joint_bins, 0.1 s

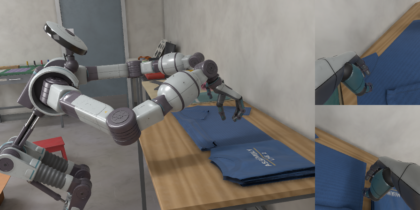R joints 107 55 -50 86 -126 85 -143, 888 -454 138, -2 1 -100, 96 -27 -3, 28, tips 21 34 153, 29 82 154, 6 82 154. L joints 123 21 -76 61 69 -66 21, 1017 39 101, -2 1 -100, -94 34 2, 28, tips 22 -34 153, 30 -82 154, 6 -82 154. Torso joints 270. Base. Camera 309 -1713 608, 18 94 -28, 98 -20 -5

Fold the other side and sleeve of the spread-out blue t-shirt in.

128 128 128 129 128 128 128 60 128 128 128 128 128 128 128 128 128 128 129 128 130 127 129 129 61 128 128 128 128 128 128 128 128 128 128 128 128 128
